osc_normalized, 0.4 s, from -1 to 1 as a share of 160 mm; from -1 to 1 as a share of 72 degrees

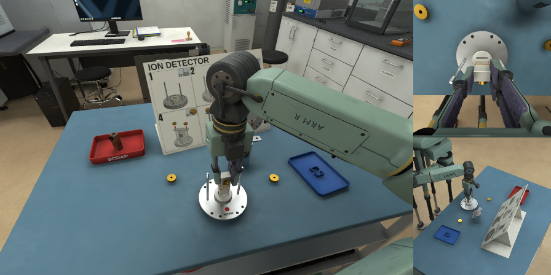R 542 -103 109, 0 0 -100, 7 -100 0, 25. Base. Head -9 40. Camera 240 -13 489, 76 -11 -64, -15 -99 0

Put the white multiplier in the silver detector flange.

[-0.001, 0.000, -0.031, 0.000, 0.000, 0.000, 0.76, 0.000, 0.000, 0.000, 0.000, 0.000]
